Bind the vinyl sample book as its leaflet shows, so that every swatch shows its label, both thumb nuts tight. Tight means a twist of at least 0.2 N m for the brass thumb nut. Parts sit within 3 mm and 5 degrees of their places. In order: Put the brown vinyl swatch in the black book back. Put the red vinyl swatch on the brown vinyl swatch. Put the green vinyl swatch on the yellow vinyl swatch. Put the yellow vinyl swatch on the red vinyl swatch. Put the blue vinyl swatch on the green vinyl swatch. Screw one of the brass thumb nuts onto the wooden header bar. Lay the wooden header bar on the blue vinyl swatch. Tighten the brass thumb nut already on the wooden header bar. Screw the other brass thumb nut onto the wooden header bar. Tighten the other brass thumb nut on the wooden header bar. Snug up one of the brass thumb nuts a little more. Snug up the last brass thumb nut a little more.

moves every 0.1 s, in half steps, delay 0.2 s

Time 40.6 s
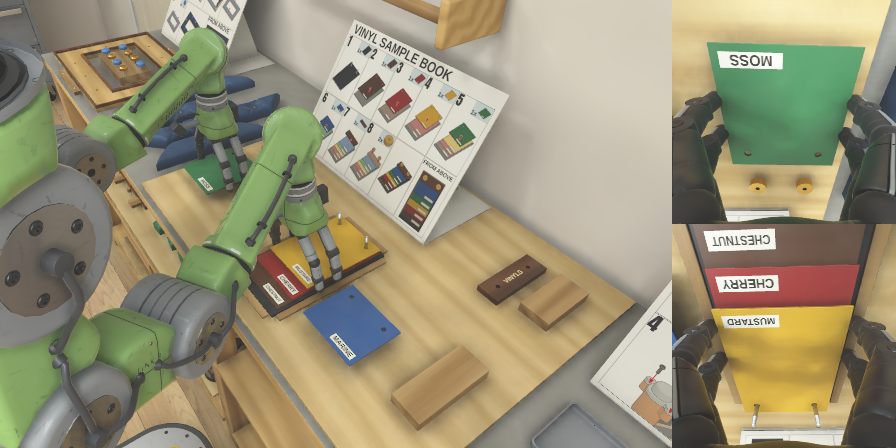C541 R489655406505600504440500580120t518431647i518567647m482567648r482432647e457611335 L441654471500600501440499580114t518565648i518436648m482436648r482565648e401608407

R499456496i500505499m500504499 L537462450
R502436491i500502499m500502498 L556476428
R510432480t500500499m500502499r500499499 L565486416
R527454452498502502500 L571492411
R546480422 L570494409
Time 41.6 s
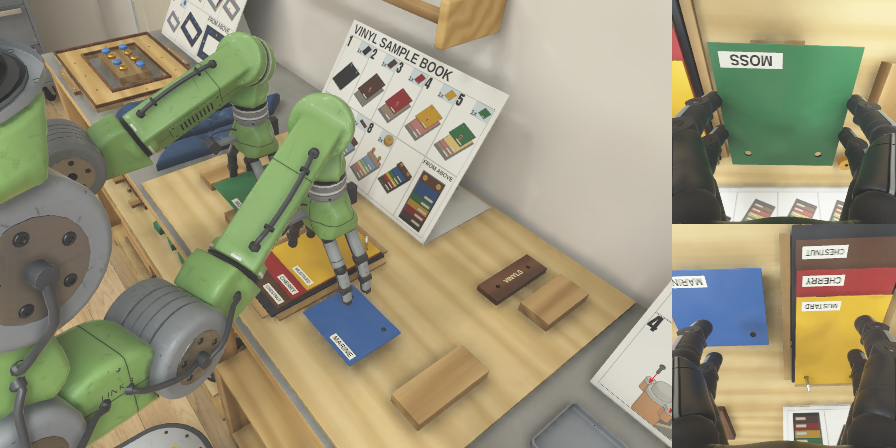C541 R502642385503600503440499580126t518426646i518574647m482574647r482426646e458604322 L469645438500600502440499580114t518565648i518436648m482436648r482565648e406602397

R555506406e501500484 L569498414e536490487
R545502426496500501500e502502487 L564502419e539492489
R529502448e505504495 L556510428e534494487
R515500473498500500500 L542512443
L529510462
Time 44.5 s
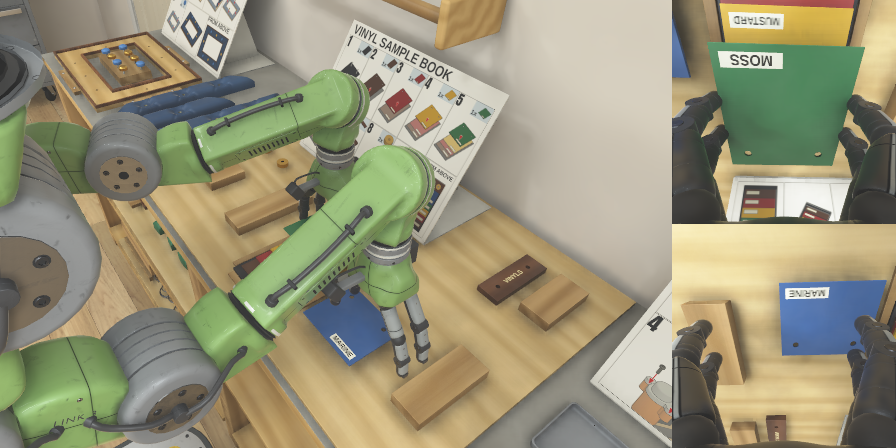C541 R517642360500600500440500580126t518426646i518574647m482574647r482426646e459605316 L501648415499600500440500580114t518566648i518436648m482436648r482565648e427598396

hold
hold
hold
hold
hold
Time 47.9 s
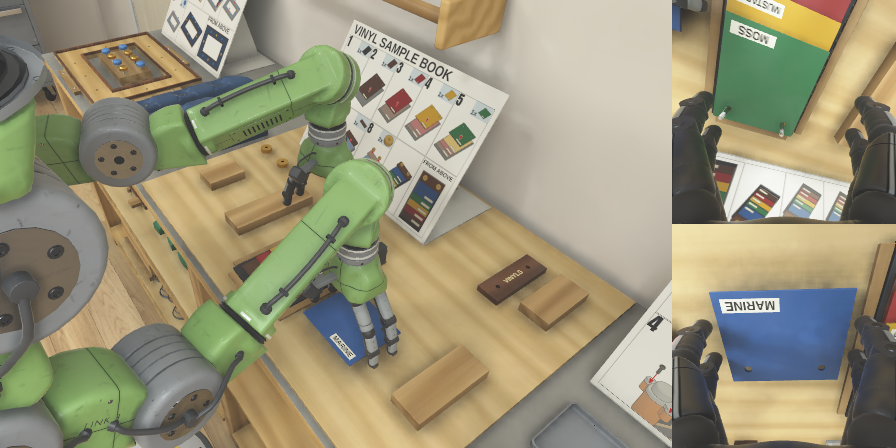C541 R508655371500600500440500580126t518426646i518574647m482574647r482426646e457614318 L496641424499600500414500550126t518574646i518427647m482427647r482573646e426593398

Re500480500 L461500575500398500500e487494527
L461500575500398500500e489502527
L461498575502398500500e491502528
Re500502502 L461500575502398502500e491494528
Re502504502 L461500575502398502500e493488530
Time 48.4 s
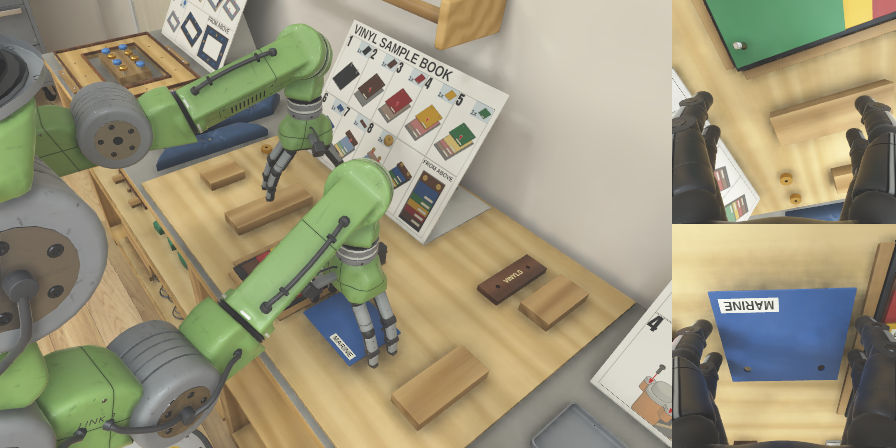C541 R508655371500600500440500580126t518426646i518574647m482574647r482426646e457612318 L486642446500600499412500453126t518574646i518426647m482426647r482574646e421590406

L461500575502398500500e494496532
L463500572502398500500e496498533
L463502572500398500500e497492535
L463504574502400500500
L463516572502402502500
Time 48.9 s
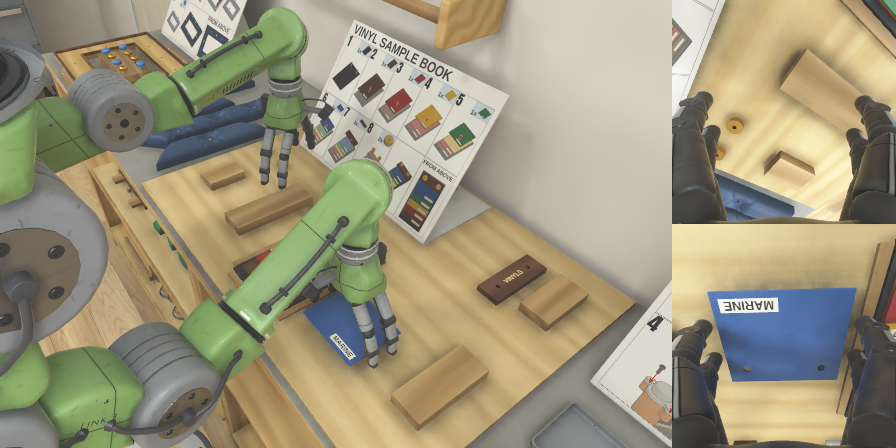C541 R508655371500600500440500580126t518426646i518574647m482574647r482426646e457613318 L476642465500600499484499401126t518574646i518426647m482426647r482574646e419588415

L466524566502410502500e499510535
L473522550502430500500e499516529
L480516534502450500500
R500496498 L489506516502474500500
Re500478500
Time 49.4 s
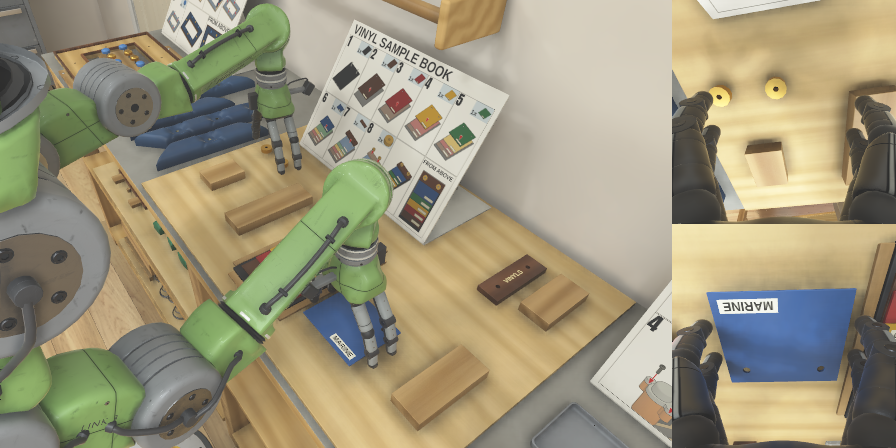C541 R508655372500600500440500580126t518426646i518574647m482574647r482426646e457613318 L469647481500600499552499415126t518574646i518426647m482426647r482574646e419588422

Re500482498
L500498498
hold
Rt500504500i500497500m500497500r500503500 Lt500496500i500503500m500503500r500497500
Rt500510500i500492500m500492500r500509500 L500494498t500491500i500508500m500509500r500491500
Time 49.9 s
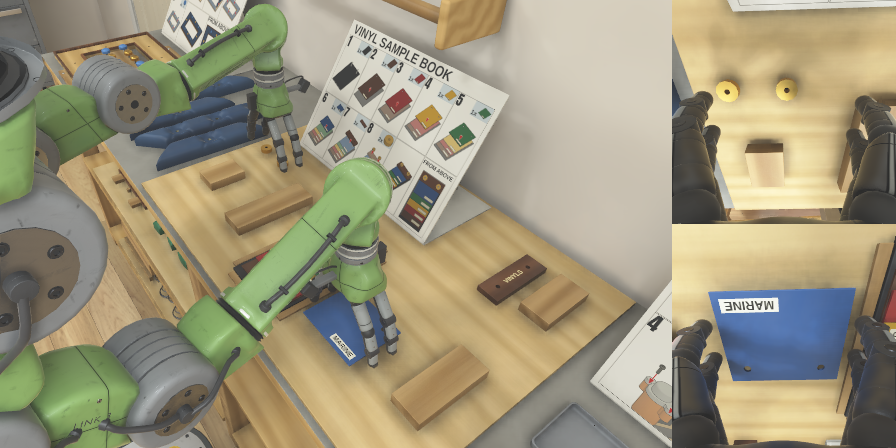C541 R508655371500600500440500580126t518426646i518574647m482574647r482426646e456611317 L468648481500600500555500417126t518574646i518426647m482426647r482574646e418588423

Rt500508501i500496501m500495501r500504501 L500490498t500488500i500511500m500511500r500488500
Rt500512503i500482504m500483504r500518504 L500488498t500490500i500510499m500510499r500489500
Rt500522504i500465504m500465504r500535504 L500488498t500493500i500510499m500510499r500489500
Rt500531502i500452500m500452500r500547500 L500488498t500495500i500510500m500511500r500489500
Ri500454500m500454500 L500488498t500495500i500512500m500512500r500489500
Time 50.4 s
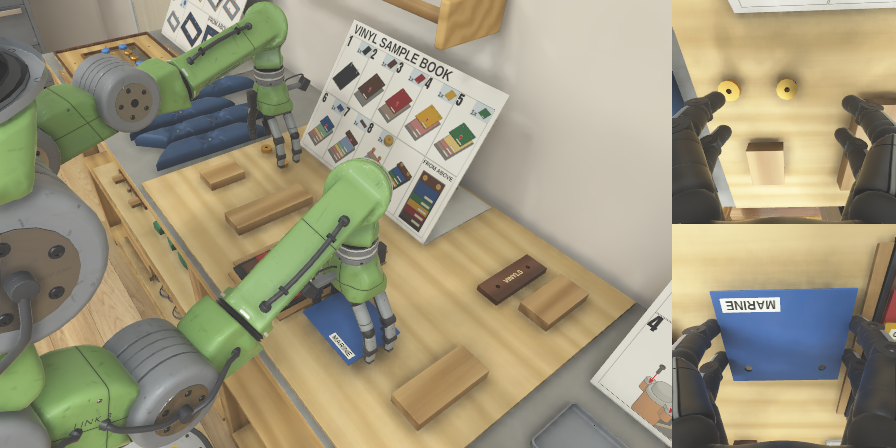C541 R508654372500600500440500580115t518435648i518566648m482566648r482435648e456611317 L468646482500600500555500417103t518559647i518440647m482440647r482559647e418587423

L500490498t500494500i500512500m500512500r500489500
R500496498 L497492496t500493500i500511500m500512500r500488500
R500482498 Lt500492500i500512500m500512500r500488500
R498464502t500529502i500456501m500457501r500544500 L498498498t500492500i500512500m500512500r500488500
R490456524t500528502i500458501m500458501r500543501 Lt500492500i500512500m500512500r500488500
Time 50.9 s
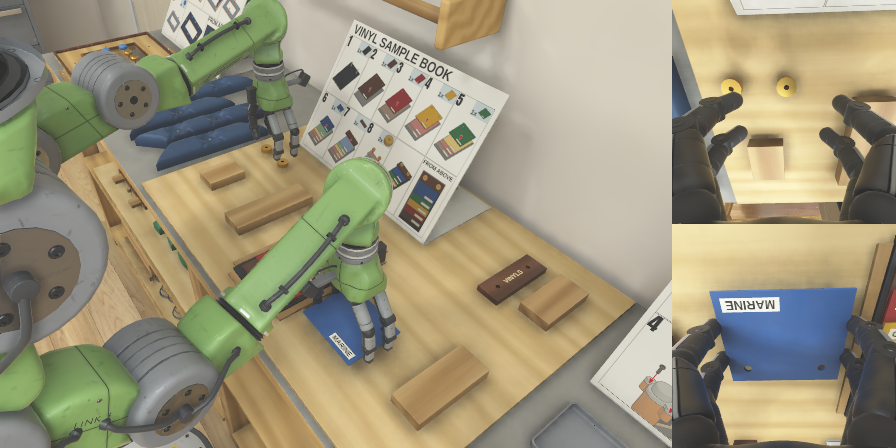C541 R508653372500600500440500580113t518435648i518565648m482565648r482435648e457610317 L468644481500600500555500417077t518550647i518457647m482458647r482542647e418586423

R481460550 Lt500491500i500511500m500510500r500490500
R474472576t500527502i500460501m500460501r500541501 L500500498t500491500i500505500m500505500r500495500
R469482592t500526502 L500502498t500488500i500505500m500504500r500496500
R466488598i500461501m500461501r500540501 L500502498t500496500i500502500m500502500
R464490599 L498504498t500494499i500513497m500513497r500487497
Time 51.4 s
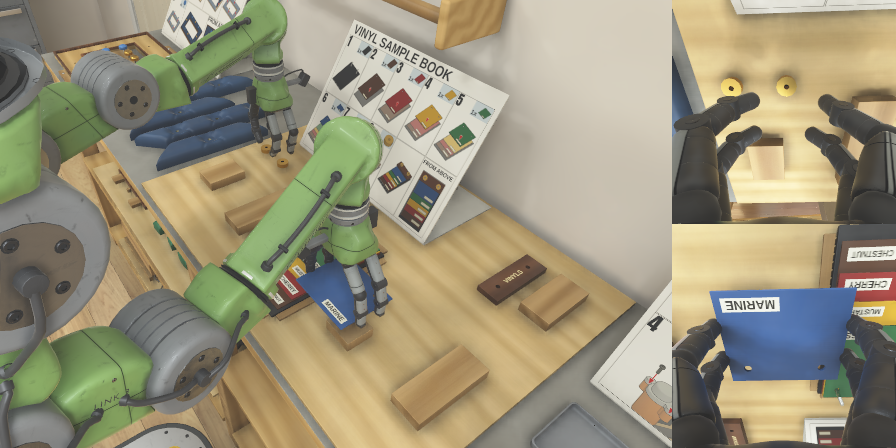C541 R504645386500600499440501580114t518435648i518565648m482565648r482435648e460606327 L468644481500600500555500417050t518536647i518470647m482470647r482530647e418586423

R467498592e510482561 L498506498t500498500i500501500m500501500r500499500e500504502
R471506581 L498508498t500496499i500503499m500503499r500497499e502508502
R477510561t500525502i500462502m500462502r500539501e504498530 L500506498t500497500i500495501m500495501r500505501e502508502
R484510542e504502530 L499506496e502504502
R492504522e503498514 L501504496e502504502
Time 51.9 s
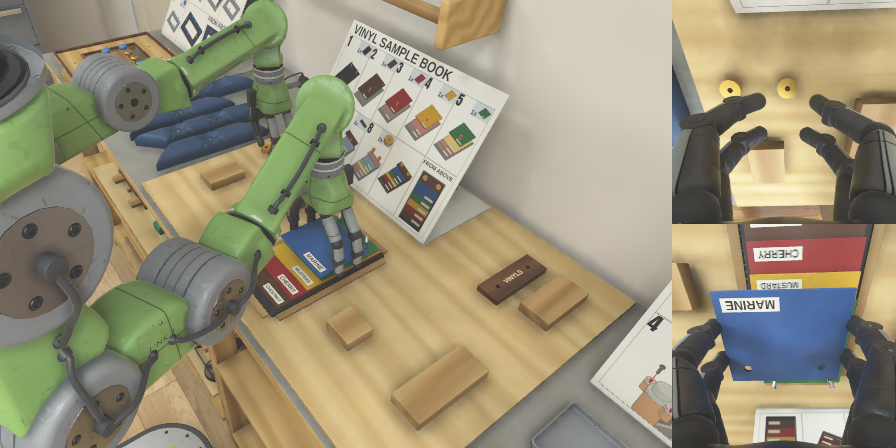C541 R496645407500600499440501580114t518435648i518565648m482565648r482435648e463602340 L468646482500600500555500417038t518530646i518475646m482476646r482524646e418587423

Re501504506 L499508496e502504502
R500498498e502502500 Lr500501500e503504504
hold
hold
hold
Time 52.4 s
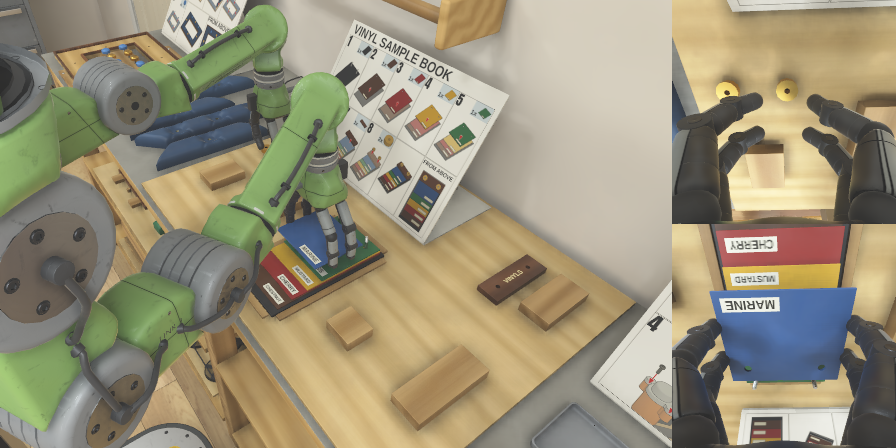C541 R495646411500600500440500580114t518435648i518565648m482565648r482435648e463602344 L468648482500600500555500417040t518528646i518472646m482473646r482528646e418589423

hold
hold
R499498496 L501498496
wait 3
R509500504
R520500510
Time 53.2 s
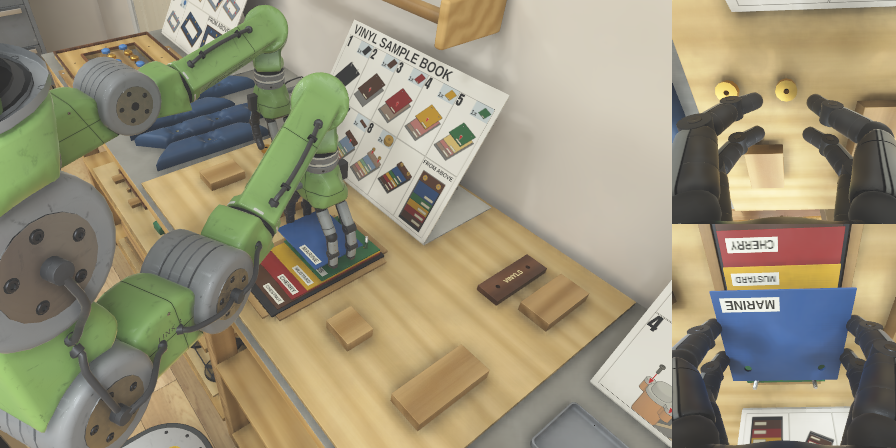C541 R495646411500600500440500580114t518435648i518565648m482565648r482435648e463603343 L469648481500600500555500417040t518528646i518472646m482473646r482528646e418589422

R528500517
R530500519500500500500
R528500517
R521500514 L499496496
R514500508500500500500
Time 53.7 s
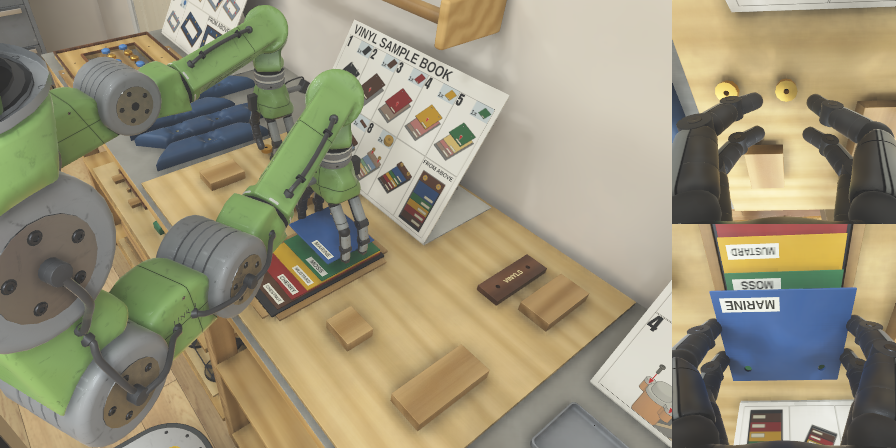C541 R501647415500600499440500580114t518435648i518565648m482565648r482435648e466601348 L469648481500600500555500417040t518528646i518472646m482473646r482528646e418589422

R509498504
R504500501
R500504498
R499506496
R499506496
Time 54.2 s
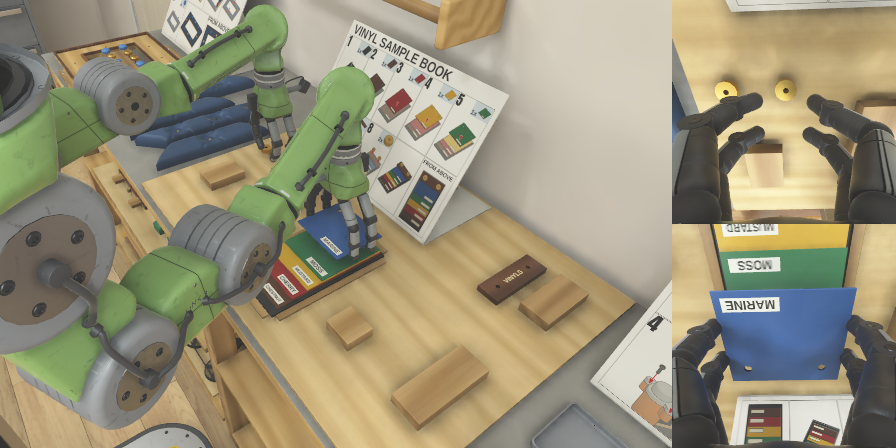C541 R504648418500600499440501580114t518435648i518565648m482565648r482435648e469600351 L469648481500600500555500417040t518528646i518472646m482473646r482528646e418588422

R500508498
R500508498
R500504498
hold
hold
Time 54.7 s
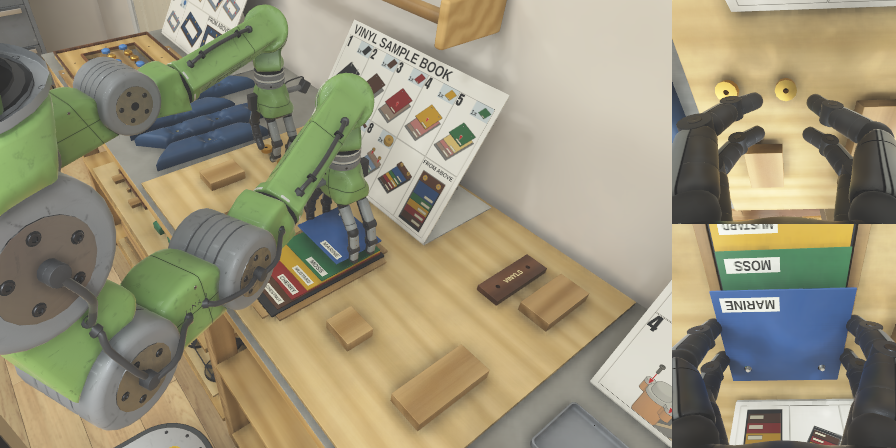C541 R504650418500600499440501580114t518435648i518565648m482565648r482435648e469601351 L469648481500600500555500417040t518528646i518472646m482473646r482528646e418588422

R499508496
R499516496
R499522496
R500518498
R500510498
hold
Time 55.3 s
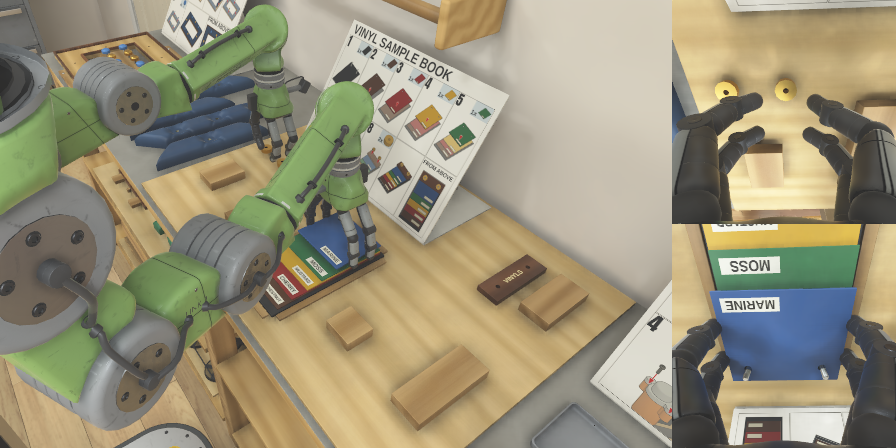C541 R503654417500600499440501580114t518435648i518565648m482565648r482435648e468603350 L469648481500600500555500417040t518528646i518472646m482473646r482528646e418588422

R500500498
hold
Rt500518502i500472503m500472503r500530503 L500500498
Rt500506501i500491502m500491502r500510502 L497512496500506500500
Rt500499500i500501500m500501500r500499500 L497522496500512500500
Rt500499500i500501500m500501500r500499500 L497530496500512500500
Rt500498500i500501500m500501500r500499500 L497532496500508500500
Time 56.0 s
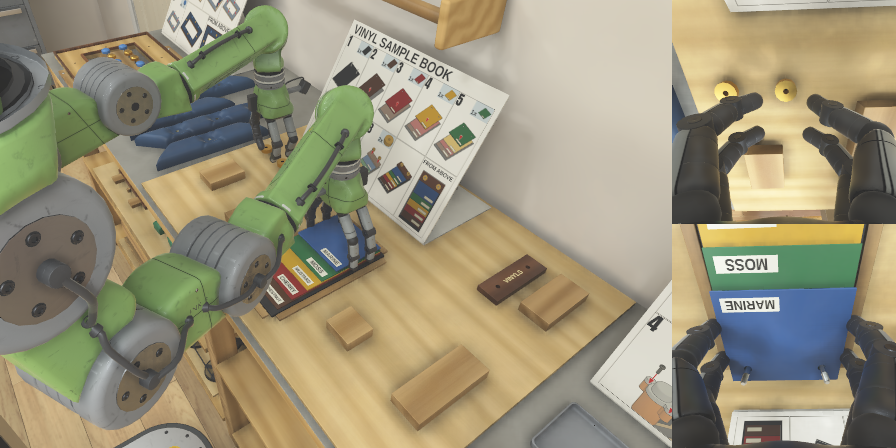C541 R504654418500600499440500580115t518434647i518566648m482566648r482435648e468603350 L468650481500600499553500415040t518528646i518472646m482473646r482528646e418590422

Ri500502501m500502501r500498501 L497530496
R499496496t500495500i500503500m500503500r500497500 L499524496
R499486496t500494500i500504500m500504500r500496500 L499514496502500500500
R500472498i500504499m500504499r500496499
R500458498m500503499
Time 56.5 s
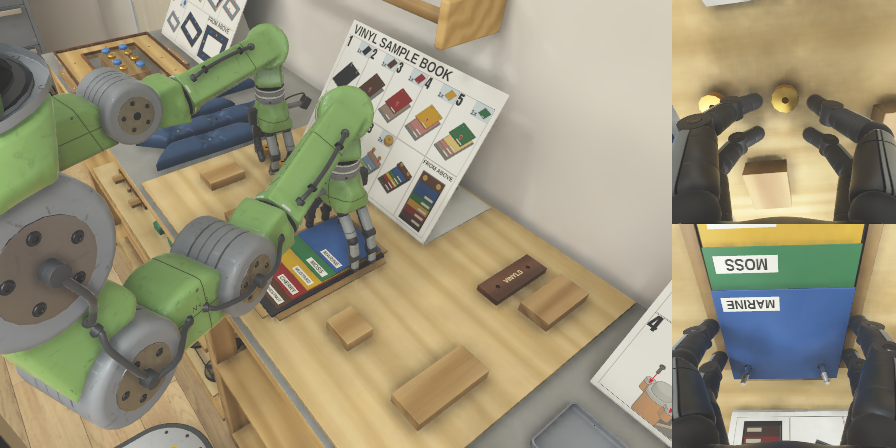C541 R504654418500600499440500580123t518431647i518569648m482569648r482431648e468603350 L468657481500600499549499413040t518528646i518472646m482473646r482528646e418593422

R500450498r500498499
R499456496t500500499i500501499m500501499
R499466496
hold
R500492498
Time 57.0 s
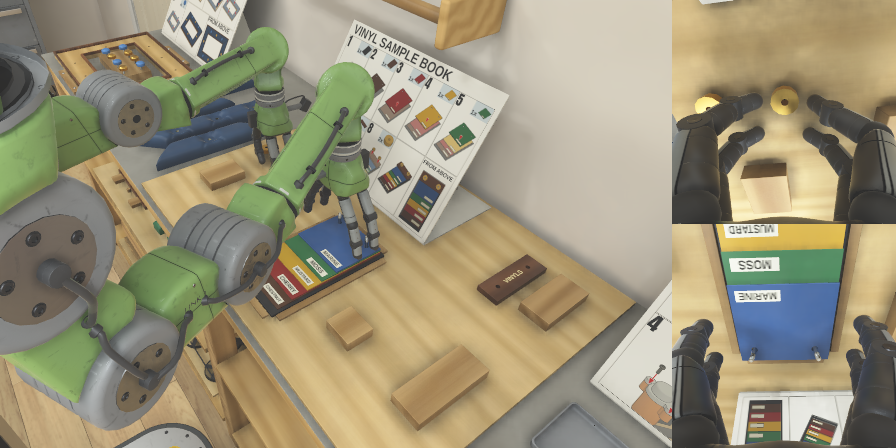C541 R504645418500600500440500580126t518426647i518573647m482573647r482427647e469599351 L468658481500600500549500413040t518528646i518472646m482473646r482528646e418593422

hold
hold
R517500491502500498500t500504500i500497500m500497500r500503500 L500498498t500498500i500502500m500502500r500498500
R537500483505500495500t500509500i500491500m500491500r500508500 Lt500492500i500508500m500508500r500492500
R562500474508500490500t500513500i500488500m500488500r500512500 Lt500489500i500511500m500511500r500489500
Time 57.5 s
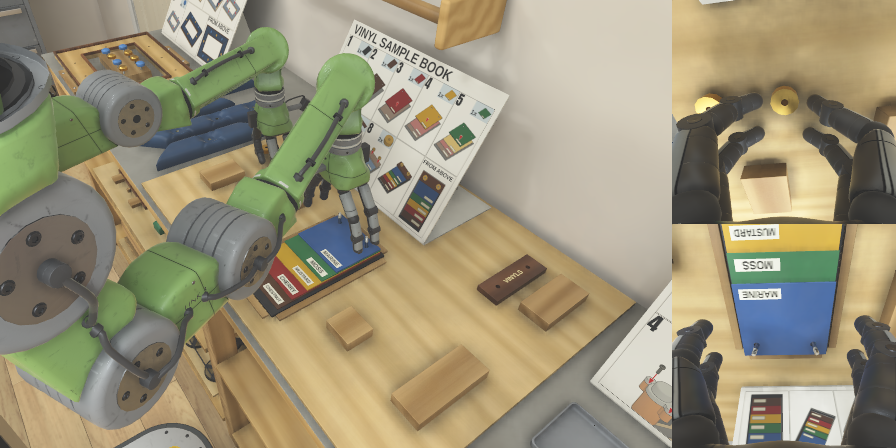C541 R504642417500600499440501580126t518426646i518573647m482573647r482426647e469598351 L468658481500600500549500413039t518528646i518472646m482473646r482528646e418593422

R579500467510500488500t500511500i500489500m500489500r500511500 Lt500494499i500510498m500509498r500490498
R592500460510500486500t500508500i500489500m500489500r500511500 Lt500500501i500501500m500501500r500499500
R598500459511500486500t500505500i500489500m500489500r500511500 Lt500499500i500501500m500501500r500499500
R598502459511500484500t500504500i500489500m500489500r500511500 Lt500490497i500511497m500511497r500489497
R598500459511500484500t500505500i500489500m500489500r500511500 Lt500482493i500524490m500523490r500476490
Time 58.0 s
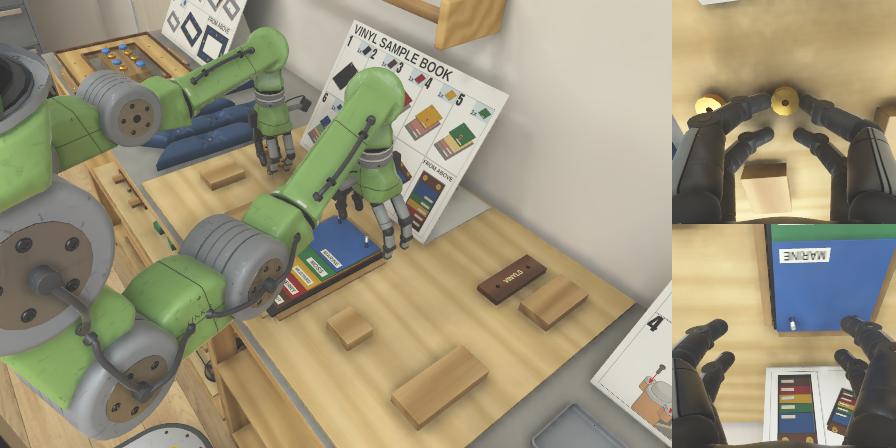C541 R523643410509599507440500580099t518442647i518557647m482557647r482443647e475602345 L468658481500600500549500413024t518521647i518481646m482482646r482518646e418593422

R598500459511500484500t500507500i500488500m500489500r500511500 Lt500479490i500530485m500527486r500472486
R598500461511502484500t500508500i500488500m500488500r500511500 Lt500483493i500526488m500515492r500485492
R598500461511502484500t500509500i500489500m500489500r500511500e528500478 Lt500484494i500523491m500510496r500490496
R598500461513500483500t500509500i500495500m500495500r500505500e530498476 Lt500486495i500520492m500508497r500493497
R600500467511500484500t500509500i500496500m500496500r500505500 Lt500488496i500519493m500506498r500494498
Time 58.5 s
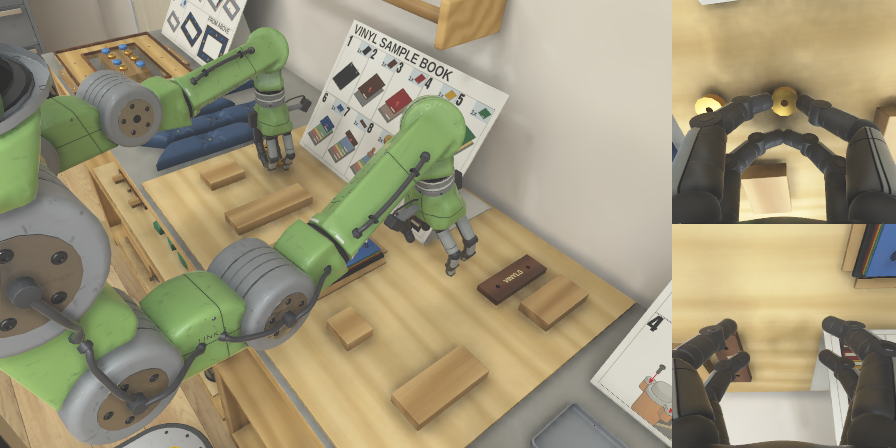C541 R549643401522596516441500580072t518452647i518540647m482540647r482459647e482604339 L468658481500600500549500413018t518517646i518483646m482494641r482505641e418593422

R599502477510500486500t500509500 Lt500489497i500517494m500504499r500496499
R594502502508500488500t500503500i500493499m500493499r500507499 L500496500t500491497i500514495m500502500r500498500
R582504525t500510498i500482496m500481496r500519496 Lt500491497i500512496m500501500r500499500
R560502535t500501500i500499500m500499500r500501500 Lt500493498i500509497m500498501r500502501
R538498529t500502500i500505501m500505501r500495501 Lt500495498i500507498m500496501r500504501
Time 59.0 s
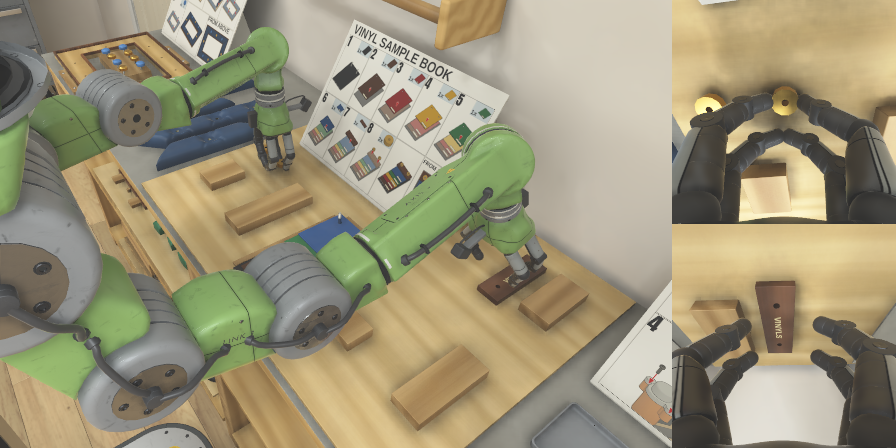C541 R575644397532592524440500580053t518463647i518532646m482532646r482468646e494600340 L468657481500600500549500413019t518518647i518483646m482493643r482506643e418593422

R515498515 Lt500496499i500505499m500495502r500505502
R503496506 Lt500497499i500504499m500495502r500505502
hold
hold
hold
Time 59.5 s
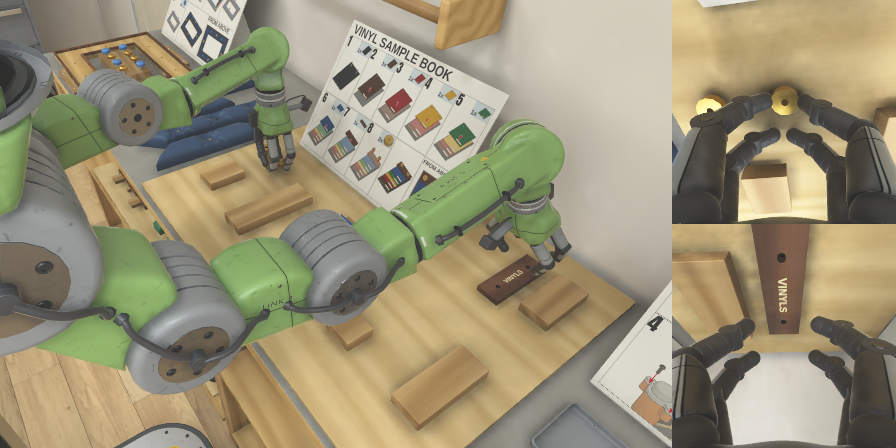C541 R582645402532592524440500580051t518466646i518533647m482533647r482466647e499595343 L468657481500600500549500413021t518519647i518482647m482488645r482512645e418593422

hold
hold
R496498499
hold
hold
hold
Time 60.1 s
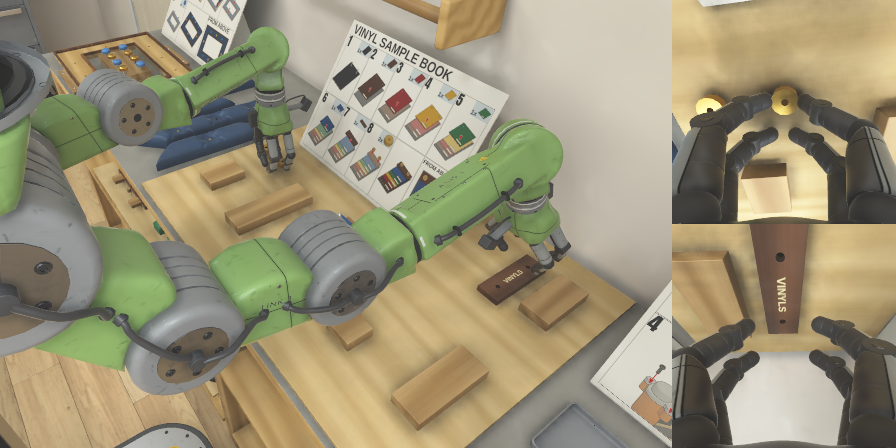C541 R582645402533591524440500580051t518466646i518533647m482534647r482466647e499596343 L468657481500600500549500413021t518519647i518482647m482487645r482513646e418593422

R498514498
R498528498
R498538498500502500500
R498536498
R498534498
R497530496
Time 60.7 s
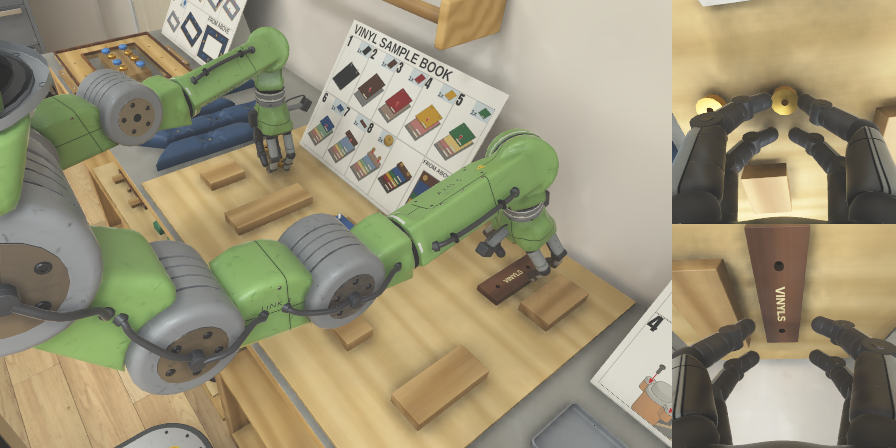C541 R582651402533592523441500581051t518466646i518533647m482534647r482466647e498598343 L468657481500600500549500413021t518519647i518482647m482487645r482513646e418593422

R499516496
hold
R498500498
hold
hold
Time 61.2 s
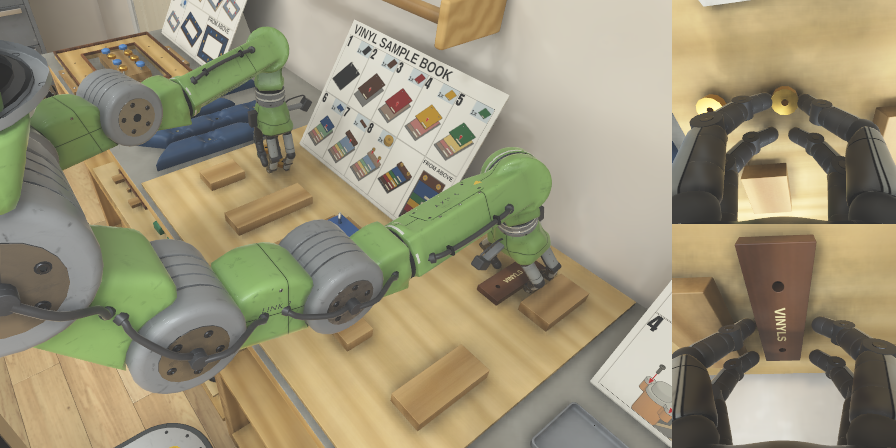C541 R582656402533591524441500581051t518466646i518533646m482534647r482466647e498599343 L468657481500600500549500413021t518519647i518482647m482487645r482513646e418593422

Ri500501500
Rt500505500i500495500m500494500r500506500
Rt500511500i500489500m500489500r500512500
Rt500503500i500494499m500495499r500506499
Rt500512497i500481495m500482495r500518495
Rt500521492i500468488m500471488r500528488
Rt500524491i500466487m500470487r500529487
Rt500517495i500476493m500490497r500509497
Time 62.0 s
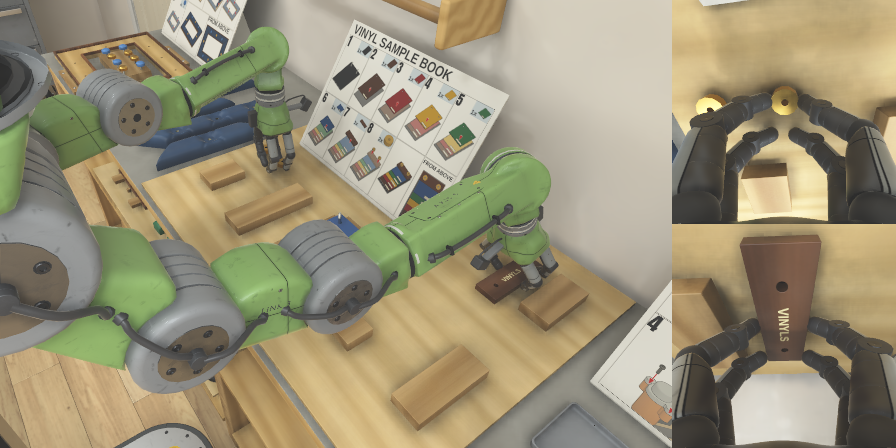C541 R582656402533592524441500581039t518472646i518528646m482519644r482481644e498599343 L468657481500600500549500413021t518519647i518482647m482487645r482513646e418593422

Rt500510497i500485496m500507504r500493504
Rt500509498i500486497m500508504r500492504
Rt500509498i500487497m500508503r500493503
R500488498t500509498
R500470498
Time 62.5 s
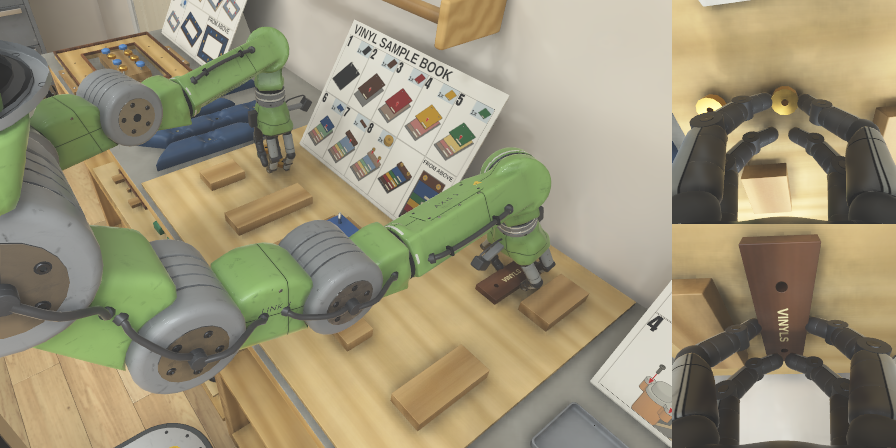C541 R582656402533592524441500581039t518473646i518527646m482510642r482489642e498599343 L468657481500600500549500413021t518519647i518482647m482487645r482513646e418593422

R500450498
R498436498
R482436501500508500500t500511497i500485496m500498499r500502499
R458448506500522500500
R429468512500540500500t500513496i500482495m500495498r500505498
